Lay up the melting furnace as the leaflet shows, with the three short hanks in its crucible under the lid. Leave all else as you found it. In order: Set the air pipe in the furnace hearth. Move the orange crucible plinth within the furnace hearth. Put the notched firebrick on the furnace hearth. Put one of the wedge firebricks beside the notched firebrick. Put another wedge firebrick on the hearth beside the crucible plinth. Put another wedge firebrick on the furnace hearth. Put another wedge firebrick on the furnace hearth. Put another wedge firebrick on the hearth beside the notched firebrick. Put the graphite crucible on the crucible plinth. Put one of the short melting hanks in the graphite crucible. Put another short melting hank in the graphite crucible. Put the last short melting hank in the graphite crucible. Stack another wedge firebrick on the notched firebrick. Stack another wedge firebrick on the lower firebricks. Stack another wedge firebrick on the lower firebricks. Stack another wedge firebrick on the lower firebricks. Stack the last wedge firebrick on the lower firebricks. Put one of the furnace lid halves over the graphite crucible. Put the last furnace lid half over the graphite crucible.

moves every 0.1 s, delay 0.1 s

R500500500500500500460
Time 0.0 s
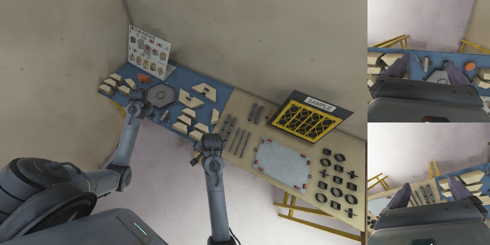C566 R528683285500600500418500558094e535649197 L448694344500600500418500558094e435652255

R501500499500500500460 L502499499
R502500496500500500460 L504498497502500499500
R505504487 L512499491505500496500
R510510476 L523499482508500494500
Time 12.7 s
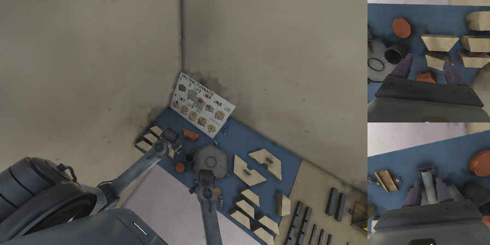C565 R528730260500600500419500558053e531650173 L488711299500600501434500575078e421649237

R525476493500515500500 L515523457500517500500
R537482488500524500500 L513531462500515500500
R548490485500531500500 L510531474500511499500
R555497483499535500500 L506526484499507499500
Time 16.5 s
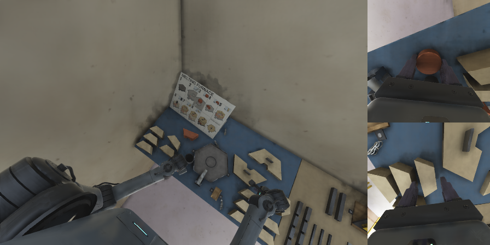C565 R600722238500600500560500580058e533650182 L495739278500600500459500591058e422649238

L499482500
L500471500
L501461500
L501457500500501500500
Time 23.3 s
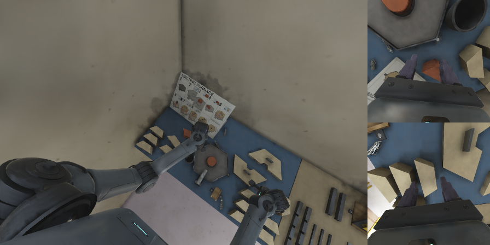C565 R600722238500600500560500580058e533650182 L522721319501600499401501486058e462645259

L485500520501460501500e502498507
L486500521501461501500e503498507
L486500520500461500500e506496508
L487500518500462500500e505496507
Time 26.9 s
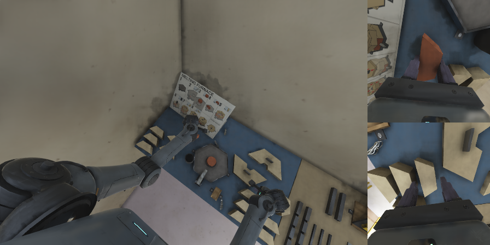C565 R600722238500600500560500580058e533650182 L512723330500600501446501416045e459645262

L509462475499537500500
L510472475499539501500
L510484475500539500500
L509493475500539500500
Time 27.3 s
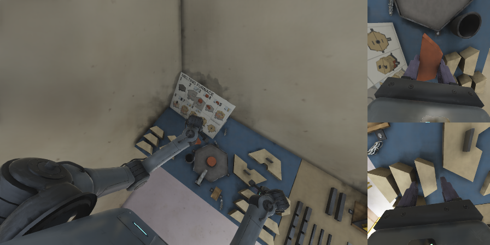C565 R600722238500600500560500580058e533650182 L516708319500600500409500459045e450648260

L509498475500539500500
L510498476500539500500
L510498475500539500500
L509499475500539500500
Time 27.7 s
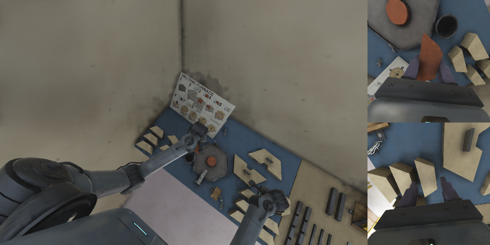C565 R600722238500600500560500580058e533650182 L521707308500600501402500518045e446649256

L509500475499539500500
L509499476499539500500
L510498475500539500500
L509499475500538500500
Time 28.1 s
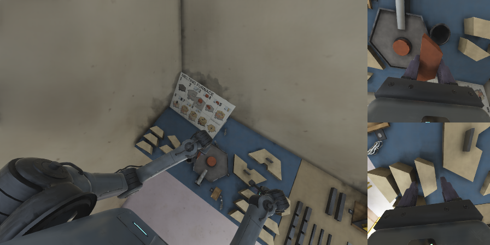C565 R600722238500600500560500580058e533650182 L524707297500600500430500571045e445649253

L509499475500538500500
L510499475500539500500
L510500475500539500500
L509502476499538500500
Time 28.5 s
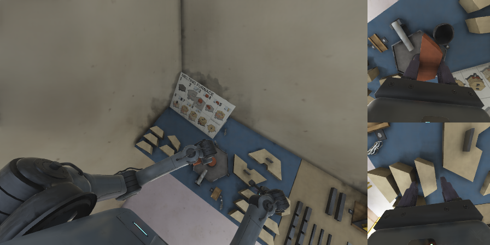C565 R600722238500600500560500580058e533650182 L529708285500600500483499599045e445650251

L509508476499538500500
L509515476500537500500
L508519479500532499500
L506519484500525500500
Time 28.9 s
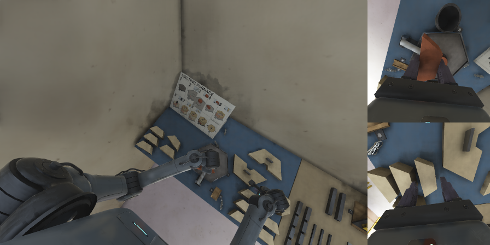C565 R600722238500600500560500580058e533650182 L533713274500600500539500592045e447649252

L503514491500516500500
L502506496500507500500
L501501498500503500500
L501500499
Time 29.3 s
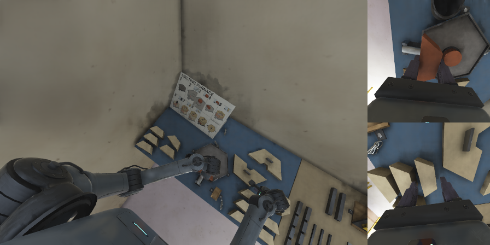C565 R600722238500600500560500580058e533650182 L534718271500600500558500582045e448649254

hold
hold
hold
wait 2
R500508499 L500502499499499500500
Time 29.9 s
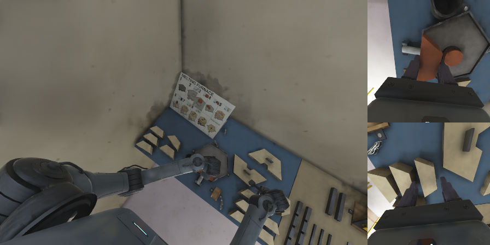C565 R600722238500600500560500580058e533650182 L534718271500600500558500581045e448649255

R499516498500501500500 L500506499
R499520498 L500508499500499499500
R500519500 L500509500
R501514501 L500509500
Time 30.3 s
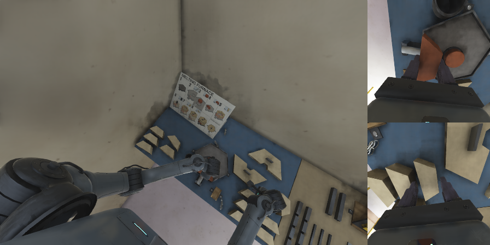C565 R600729237500600500561500579058e532650186 L534722270501600500557500582045e448649256

R501508500500500499475 L500508501
R501504499 L500506501
R500502500 L500504500
R500501501 L500503500
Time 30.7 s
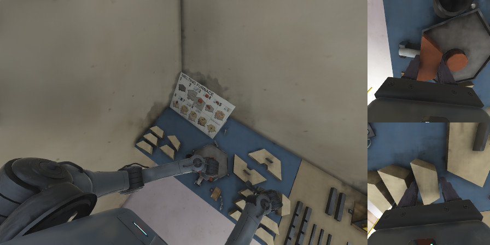C565 R600732237500600500561500579058e532650187 L534726270501600500557500582045e448649257

L500502500
hold
L500500499
hold
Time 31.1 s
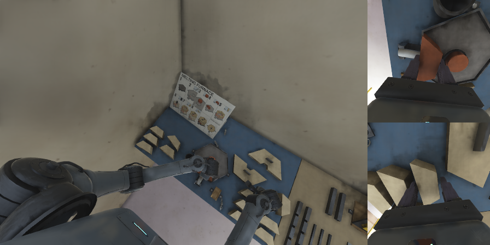C565 R600732237500600500561500579045e532650187 L534726270500600500557500582045e449649257

hold
hold
L500501499500500500512
hold
L500500500
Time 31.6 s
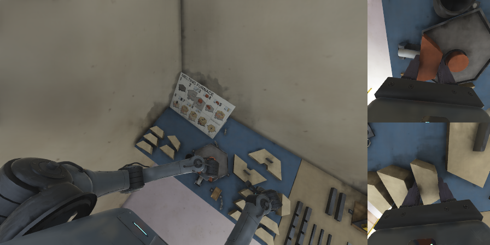C565 R600732237500600500561500579045e532650187 L534726270500600500557500582045e449649257

hold
hold
hold
R500498500
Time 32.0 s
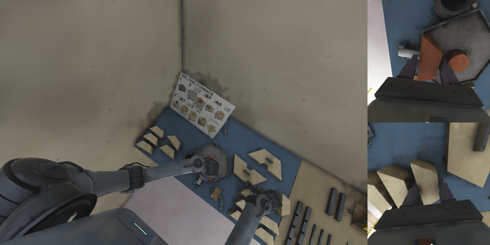C565 R600732237500600500561500579045e532650187 L534726270500600500557500582057e449649257

R500495500
R498486502500498500500 L500498500
R493473505500495500500 L500494500
R483463512500488500500 L499487500500499500500
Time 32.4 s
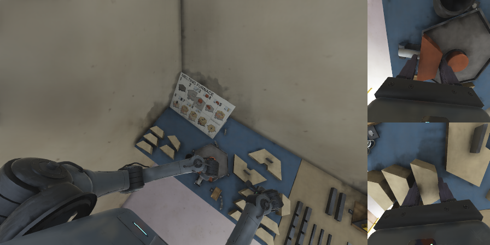C565 R598726238501600500558500581045e532650184 L534725270500600500557500582057e448649257

R470458521500478500500 L498480501500497500500
R457463529500470501500 L495479506500492500500
R450473534500466501500 L490485511500484500500
R447485536500464501500 L485492516500474500500
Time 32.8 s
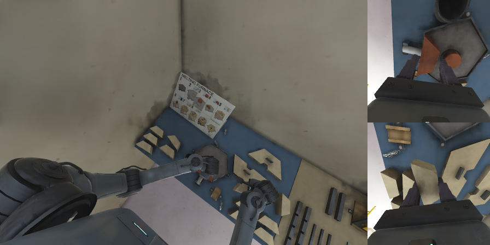C565 R581710250501600500520500598045e535650174 L531717272501600500546500589057e445650253

R447494536500463501500 L480498520500467500500
R451498533500466500500 L478500523500463500500
R458500529500471500500 L478500524500462500500
R471501521500478500500 L478500524500462500500
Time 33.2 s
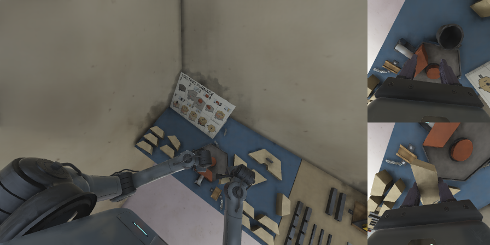C565 R560709264501600500470500595045e536650178 L522717282501600500492500600057e438650250

R484502513500488501500 L477500524500461500500
R493501506500495501500 L477500523500461500500
L477500523500462501500
R500500501 L478500524500462501500
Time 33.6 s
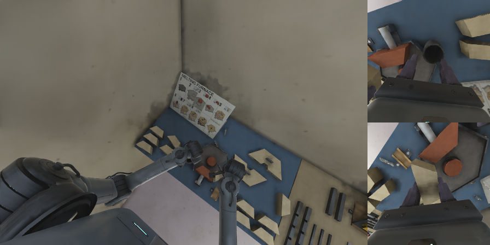C565 R555710267500600500459500591045e536650180 L512717293500600500437500578057e434650247

L478500524500462500500
L477501524500462500500
L477501524500462500500
L478501524501462500500
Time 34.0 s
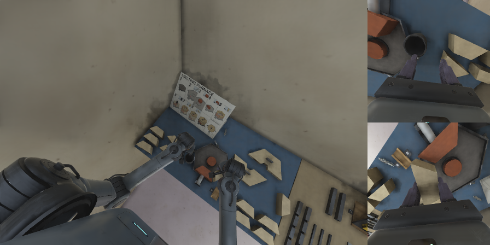C565 R555710268500600500459500591045e536650180 L501717303501600499404501529057e434650245

L478503524500462501500
L477506524500461501500
L478508524500462500500
L480509521500466500500
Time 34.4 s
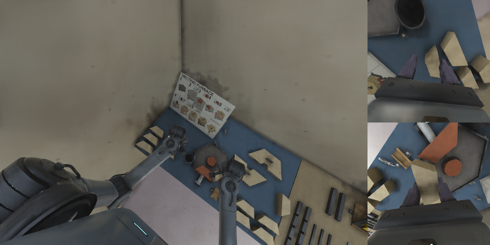C565 R555710268500600500459500591045e536650180 L491719314500600499405500470057e436650245

L483508517500471500500
L488506512501480501500
L493503507501490501500
L497501503500496500500
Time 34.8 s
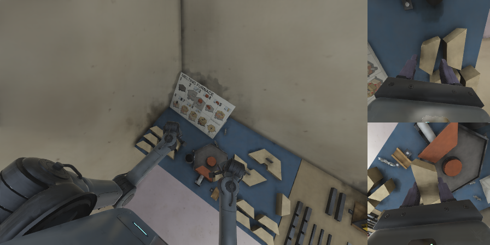C565 R555710268500600500459500591045e536650180 L486722320500600500419500442057e439650246

L499501501500498500500
hold
hold
hold
hold
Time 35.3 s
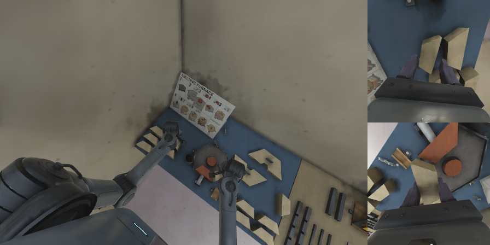C565 R555710268500600500459500591045e536650180 L486722320500600500420500440057e440650246

R499504499 L501508501500501500500
R499508499501499499500 L501516502
R500512499 L501519501
R500515500 L500518501
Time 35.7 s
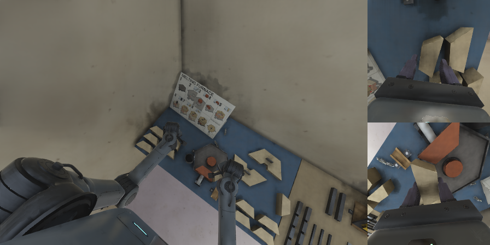C565 R555713267501600501458500591045e535650180 L486728320500600500419500441057e443650246

R499516502 L500514501
R499517503 L500509501500500500476
R499516502 L500505500
R499514501
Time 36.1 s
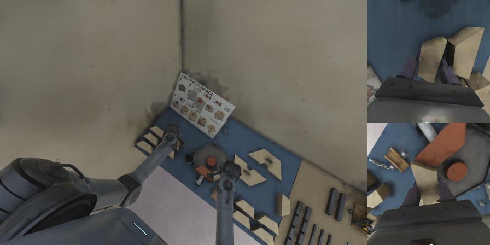C565 R555721268500600500458500591045e533650182 L486732320500600500419500441057e445650247

R500511500
R500509500
R500506500
R500504501
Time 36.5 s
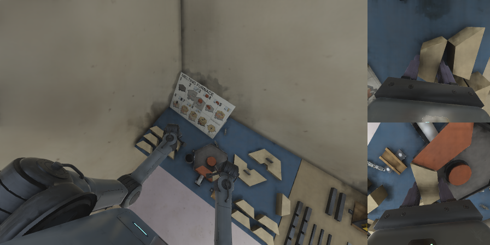C565 R555726268501600501458500591045e532650183 L486733320500600500419500441045e445650247

R500503501
R500502500
hold
R501500499
hold
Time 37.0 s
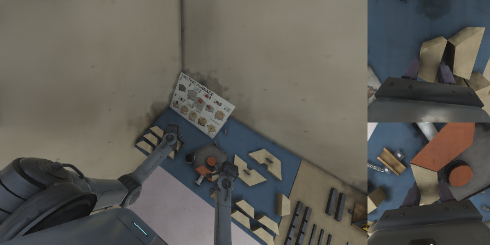C565 R555726268500600500458500591045e531650184 L486733320500600500419500441045e445650247

hold
hold
R500501500500500500512 L501497500500501500500
L502493500500502500500
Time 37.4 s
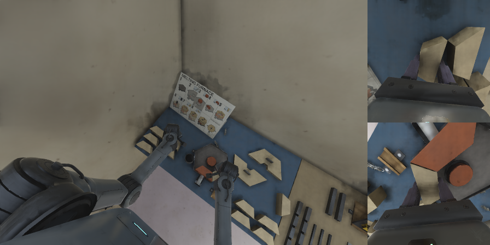C565 R555726268500600500458500591045e531650184 L486732320500600500419500441045e445650247

R500500500 L507483498500507500500
R500499499 L513472496500513500500
R500496500 L523462494500522500500
R500491500 L531458492500531500500
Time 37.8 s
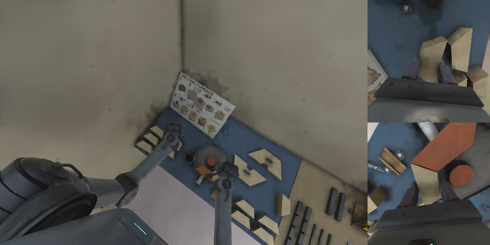C565 R555726268500600500458500591057e532650183 L492721319500600500409500459045e440650248

R502482499500501500500 L537462491500536500500
R504477496500502500500 L539471490500538500500
R513482487500506500500 L540483489499538499500
R523490477499510500500 L539492489499538500500
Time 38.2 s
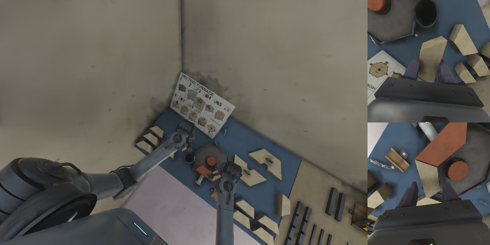C565 R557718265500600501463499593057e533650179 L508708314500600500401500515045e441650254

R533496467499515500500 L539498488500538500500
R540499461500518500500 L539501490500538499500
R543501457500520500500 L539509490500537499500
R544501456500520500500 L538518490500536500500
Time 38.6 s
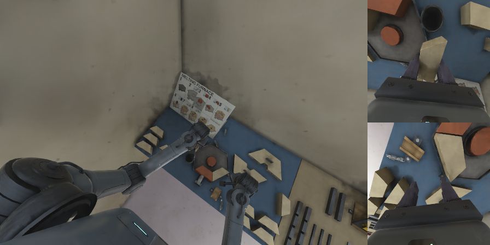C565 R574717249500600500488500599057e530650171 L526710309500600500426500567045e451648258

R545500456500520500500 L532524491500531500500
R545500456500521500500 L525526493500525499500
R545502455499521500500 L514519496500515499500
R544504456499520500500 L507510498500507500500
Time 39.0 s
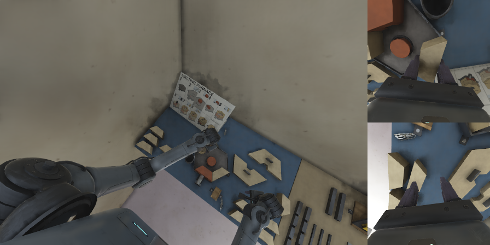C565 R592717231500600501516499599057e527650171 L536719306500600500455500589045e459645262

R544507456499520499500 L503504500
R544509458500520499500
R539509463500517500500 L500500501
R531507471500514500500 L500500501500500500500
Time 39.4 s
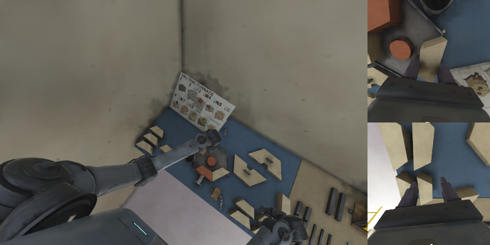C565 R612720210499600501547500588057e531650178 L538721306500600500458500591045e461644264

R519505482499509499500
R509503492499504499500
R504501497
hold
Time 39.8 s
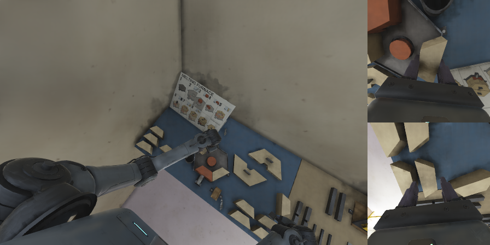C565 R618722205500600500555500584057e534650179 L537721306500600500459500591045e461644264

R501500500500500500500
hold
hold
R499507500 L500502499
R499516499 L499505499
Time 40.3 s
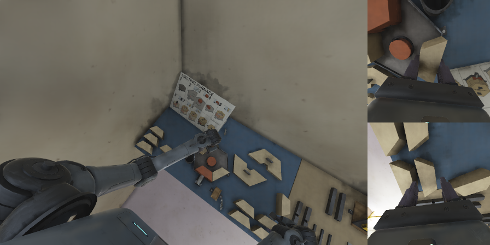C565 R618722205500600500555500584057e534650180 L538721306500600500459500591045e461644264

R499520499 L499507499
R500519500 L500508500
R500514500 L501507500
R500509500500500500476 L500506500
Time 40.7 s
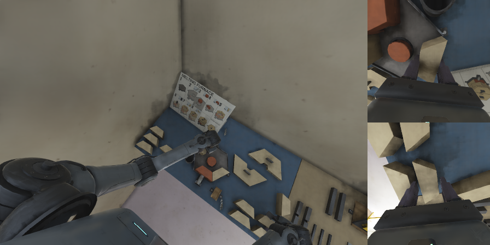C565 R618731204500600500555500584057e535650183 L537725306500600500459500591045e461644264

L500504500
R500501500 L500503500
hold
R500501500 L500500500500500499500
